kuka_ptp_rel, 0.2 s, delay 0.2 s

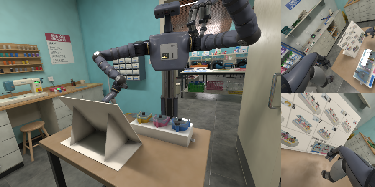R joints 67 74 -109 122 21 -74 118, 409 -386 103, 0 0 -100, 71 -70 0, 38, tips 15 20 124, 24 73 125, 7 73 126, -10 40 66, -22 39 59. L joints 85 30 -47 89 80 -94 5, 571 101 502, 0 0 -100, -65 76 0, 25, tips 15 -27 124, 24 -67 125, 6 -66 125, -10 -40 66, -21 -39 59. Torso joints 869. Base. Camera 1137 -21 415, -95 -20 -25, -19 98 -7

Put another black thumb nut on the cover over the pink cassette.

R: PTP_REL {A1 -2.33, A2 5.34, A3 -0.61, A4 -4.63, A5 -3.85, A6 12.09, A7 -3.67}
R: GRIP(38.1)
